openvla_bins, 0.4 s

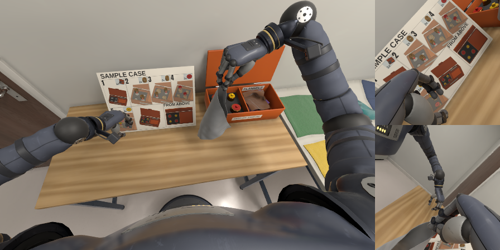R 113 -122 447, -33 59 74, -89 6 -45, 0, tips 17 50 122, 24 46 124, 6 49 125, -10 43 56, -22 42 51. L -255 19 605, 2 46 89, -30 85 -43, 28, tips 15 -25 124, 23 -68 126, 6 -69 125, -10 -40 66, -22 -39 59. Base. Head -8 58. Camera 1526, 0 -53 -85

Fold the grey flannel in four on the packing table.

128 127 129 128 128 128 0 128 128 128 128 128 128 128 128 128 128 128 128 128 128 128 128 127 129 128 128 128 75 128 128 128 128 128 128 128 128 128 128 128 128 128 128 128 114 128 128 128 128
